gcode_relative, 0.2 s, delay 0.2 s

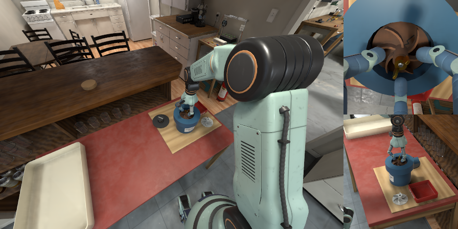R 506 42 184, 0 0 -100, 99 11 0, 44, tips 0 -30 147, 26 15 147, -26 15 146. Base. Camera 48 200 731, 62 -8 -78, -13 -99 0

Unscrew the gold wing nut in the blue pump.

G91 G1 X15.2 Y-2.9 Z0.5 A0.0 B0.0 C-1.0 S44.0
